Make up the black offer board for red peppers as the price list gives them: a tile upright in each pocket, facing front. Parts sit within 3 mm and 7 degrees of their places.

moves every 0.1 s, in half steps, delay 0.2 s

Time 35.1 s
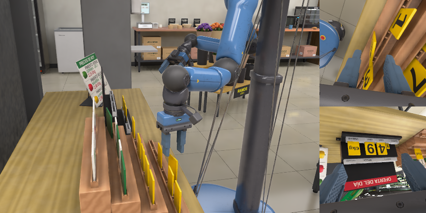C520 R511581606445566449566498425094e623547634 L511605443500600500411500455040e561554505

L501530501
L500520500
hold
hold
L500500500500500500476
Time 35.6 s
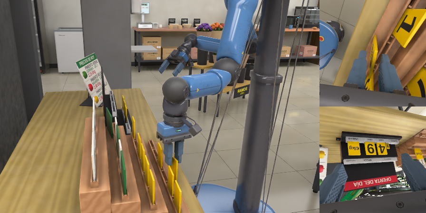C520 R511581606445566449566498425094e623547634 L512613443500600500411500455024e561554506

hold
hold
hold
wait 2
L500482500
L500464500
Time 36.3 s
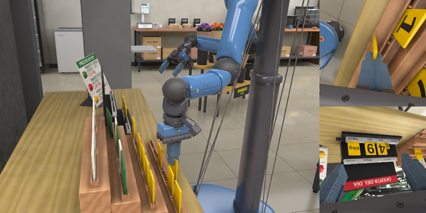C520 R511581606445566449566498425094e623547634 L512613443500600500411500455004e561554506

L500460500
L500462506
L501462523
L502462542
L500458568500504500500
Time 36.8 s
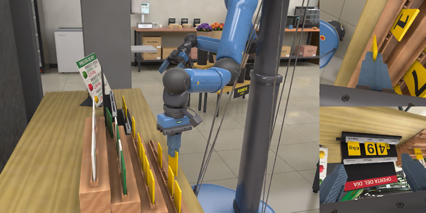C520 R511581606445565449566498425094e623547634 L512605443500600500411500455004e561554506

L497458586500506500500
L490468597500508500500
L482482603501510501500
L470494600503510500500
L460504596503510500500
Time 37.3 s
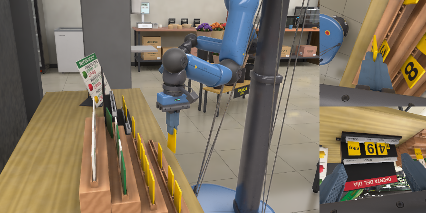C520 R511581606445566449566498425094e623547634 L511595462500600499409499458004e567557516

L453508595501510499500
L449510594501510499500
L444508593501510501500
L443508592501510501500
L443508592501510501500
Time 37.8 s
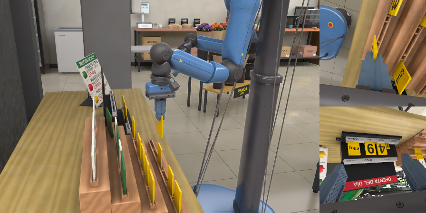C520 R511581606445566449566498425094e623547634 L500595489501600499406500467004e569558523

L440508589501510501500
L439512587500510500500
L437514586500510500500
L434518583501508501500
L435522576
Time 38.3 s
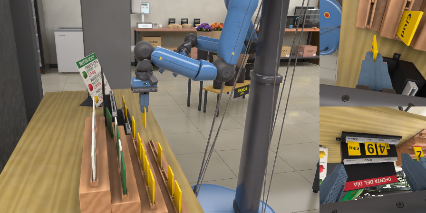C520 R511581606445566449566498425094e623547634 L484598513500600499403500476004e561557525

L446522559
L461518540
L476512524
L488508510
L494502503
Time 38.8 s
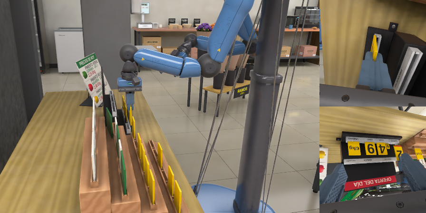C520 R510581606445566449566498425094e623547634 L469603531500600499402500480004e549554529

hold
L500500500
hold
L500502500
L499508499
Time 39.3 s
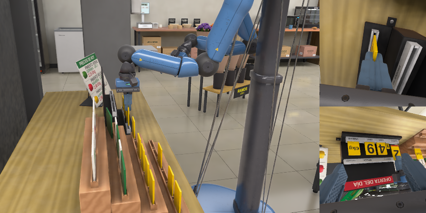C520 R511581606445566449566498425094e623547634 L468604533500600500402500480004e547553529

L499516499
L500524500
L500530500
L500528500
L500522500
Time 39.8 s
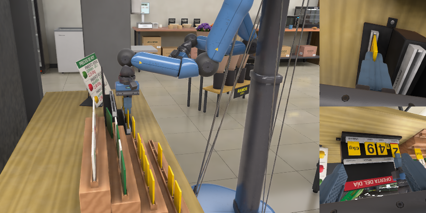C520 R511581606445566449566498425094e623547634 L467608533500600500402500480004e547553529

hold
hold
hold
L500502500500500497510
L500502500500500497506
hold
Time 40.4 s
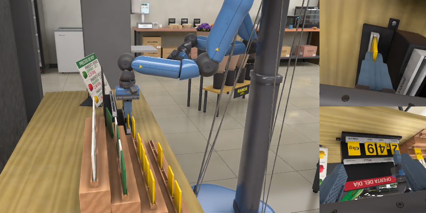C520 R511581606445565449566498425094e623547634 L467612533500600500402499480004e547553529

hold
hold
hold
hold
hold
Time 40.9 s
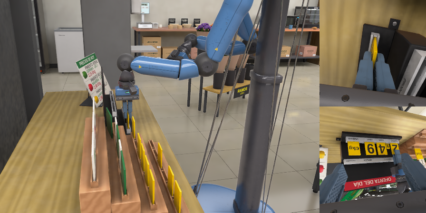C520 R510581606445566449566498425094e623547634 L467612533501600500402501480009e547553529

L500482500500500500516
L501464499
L501460499
L501458493
L499448475
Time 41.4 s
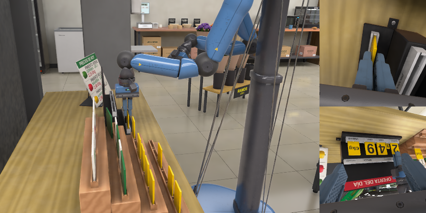C520 R510581606445566449566498425094e623547634 L467608533501600500402501480016e547553529

L498440455500500500516
L497440435
L497444418
L495452408499500504500
L496462404499500507500
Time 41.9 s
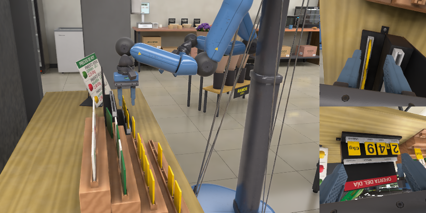C520 R511581606445565449566498425094e623547634 L467594523500600500402500480041e545552526

L496468401499500507500
L496470401497500506500
L497476400
L497482400
L497492397500500494500
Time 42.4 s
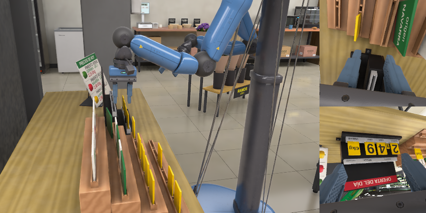C520 R511581606445565449566498425094e623547634 L466583497495600499402495480041e542550518

L496500401501500490500
L497506421501500493500
L498508443
L500506465
L499502483
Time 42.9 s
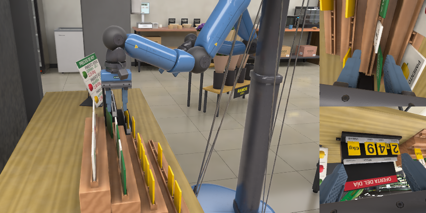C520 R510581606445566449566498425094e623547634 L465582470500600500402500480041e534544505

L500500494
hold
hold
L500512500
L501524501500500500484
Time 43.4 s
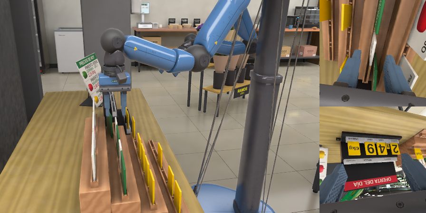C520 R511581606445565449566498425094e623547634 L465583465500600500402500480041e533543503

L501534501
L500538500
L500530500
L500518500
L500510500
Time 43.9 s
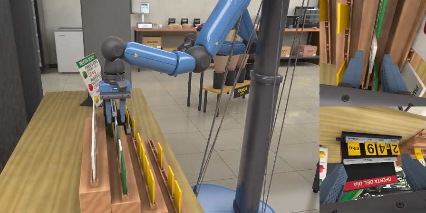C520 R511581606445566449566498425094e623547634 L465590465500600500402500480026e534543503

hold
hold
L501498501500500500476
hold
hold
hold
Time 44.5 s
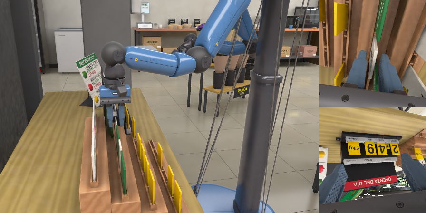C520 R511581606445566449566498425094e623547634 L465592465500600500402500480025e535544504

hold
hold
hold
hold
L500482500
L500466500
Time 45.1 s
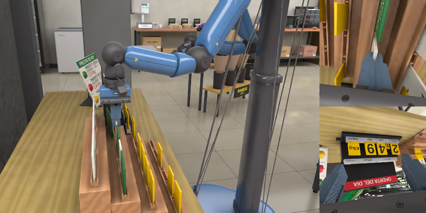C520 R511581606445566449566498425094e623547634 L465592465500600500402500480004e535544504

L500462500
L502464504
L505464521499500501500
L510466539499500504500
L518468563498500514500
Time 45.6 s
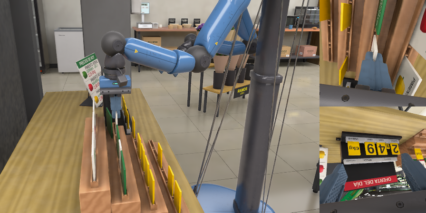C520 R511581606445566449566498425094e623547634 L465584466500600500402499480004e534543503

L523468584495500523500
L520474597497500521500
L507482602498500514500
L492494604499500507500
L479504603
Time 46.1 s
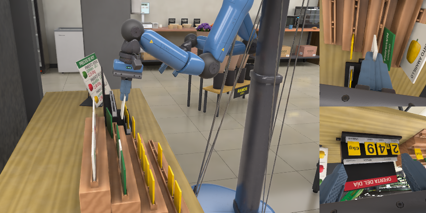C520 R511581606445565449566498425094e623547634 L470576487484599496403484480004e545551514

L470510600503500497500
L466512599503500494500
L466512599502500491500
L466510599504500490500
L466510596504500490500
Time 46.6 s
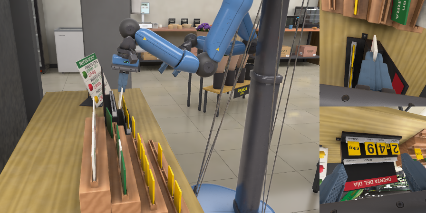C520 R510581606445566449566498425094e623547634 L463577515486599496403485480004e545552524

L466508599504500490500
L467506600504500490500
L470502600502500489500
L475498602502502491500
L477496601503500494500
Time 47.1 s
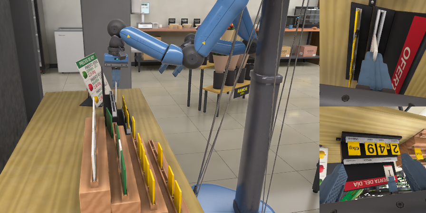C520 R511581606445566449566498425094e623547635 L454580542496600498402496479004e533546533

L480496601
L479498603
L477504601
L474508596
L475512575
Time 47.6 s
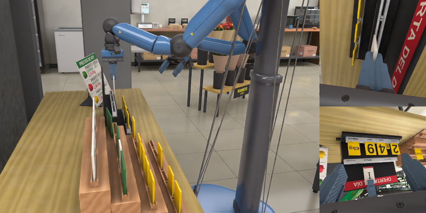C520 R511581606445566449566498425094e623547634 L447580571500600499402500479004e523537545

L478512550
L486510527
L492506514
hold
hold
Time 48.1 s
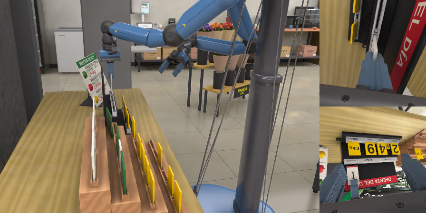C520 R510581606445566449566498425094e623547634 L442583586500600499402500479004e516528555

hold
hold
L500508500
L497518500
L497524500
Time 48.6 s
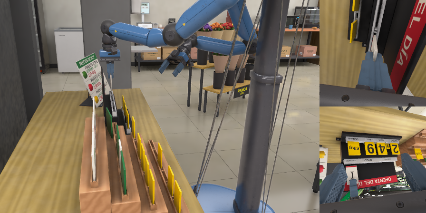C520 R511581606445565449566498425094e623547634 L442583587500600500402500479004e515527555

L500528500
L500526500
L500522500
L500510500
hold
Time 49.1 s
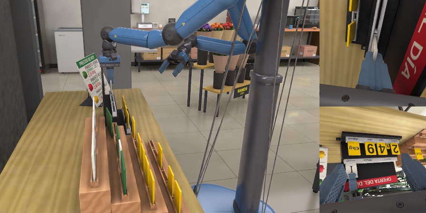C520 R511581606445566449566498425094e623547634 L441590587500600500402500479004e515527555

hold
L500502500500500500510
L500502500500500500506
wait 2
L500500500
hold
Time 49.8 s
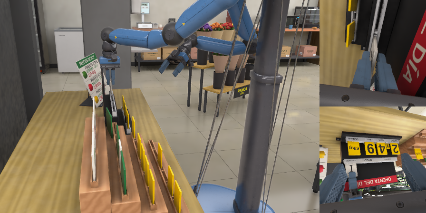C520 R511581606445565449566498425094e623547634 L441591587500600500402500479014e515526555

hold
hold
hold
L500482500500500500516
L500464500
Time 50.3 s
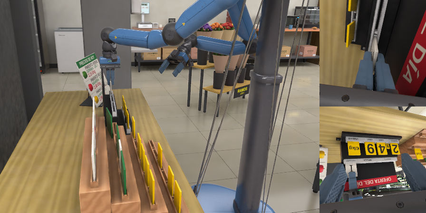C520 R511581606445565449566498425094e623547634 L441591587500600500402500479009e515527555

L501458499
L507460493
L519462479
L530468462
L536476438
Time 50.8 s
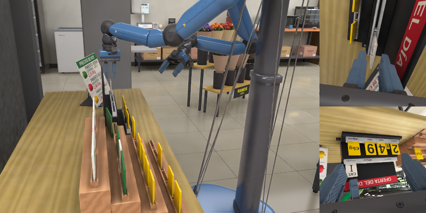C520 R510581606445565449566498425094e623547634 L442582586500600500402500479025e516528555

L538484415500498500516
L537496401499494501500
L533506400497494506500
L528510398498494509500
L525512396499494507500
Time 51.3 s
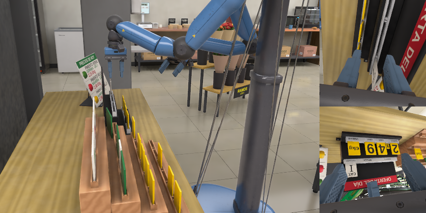C520 R511581606445565449566498425094e623547634 L452577565498600500403498477041e525540545

L523512396499496504500
L521512397499496501500
L520510396499494501500
L518506394499494501500
L515502395499494501500
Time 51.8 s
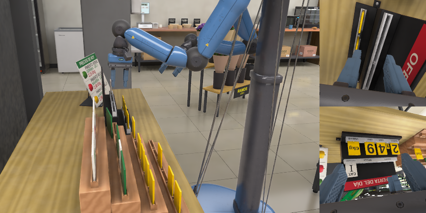C520 R511581606445565449566498425094e623547634 L459580536493600499404493472041e537549532

L513500395500494500500
L504496395499494499500
L496498395498496496500
L486502397501496490500
L480506403502498486500
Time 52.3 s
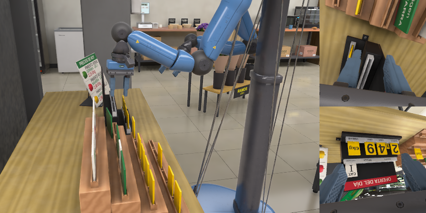C520 R511581606445565449566498425094e623547634 L461581507493600498406493467041e540550522

L480506419
L482508437500500497500
L489506462
L495500482
L498498493
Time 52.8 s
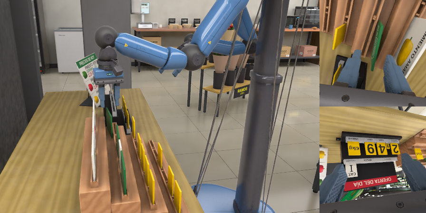C520 R510581606445566449566498425094e623547634 L457583485501600500406501466041e530543511

hold
hold
hold
L500514503
L500526503500500500484
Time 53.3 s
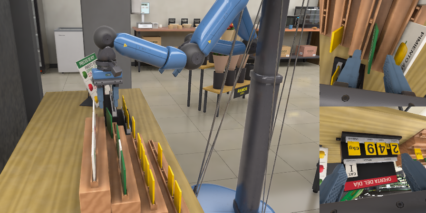C520 R511581606445565449566498425094e623547634 L456583483500600500406500466041e529542510

L500534503
L501536501
L501532501
L500520500
L499508499
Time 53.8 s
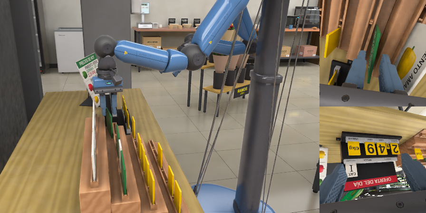C520 R511581606445565449566498425094e623547634 L456591484500600500406500466025e530543511

L500502500
hold
L500500500500500500476
hold
L500498500
hold
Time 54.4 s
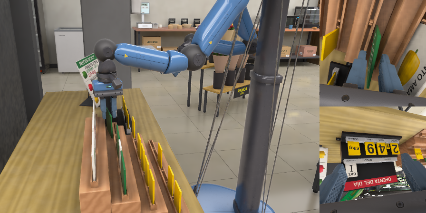C520 R511581606445565449566498425094e623547634 L456593484500600500406500466025e531543511

hold
hold
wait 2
L500482500
L500464500
L501456501
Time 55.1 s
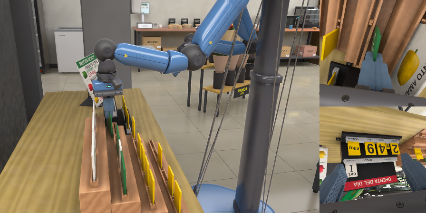C520 R511581606445566449566498425094e623547634 L456592484500600500406500466004e531543511

L505458507
L508458527500500503500
L512460549499502507500
L516466574495504514500
L517474594495504520500
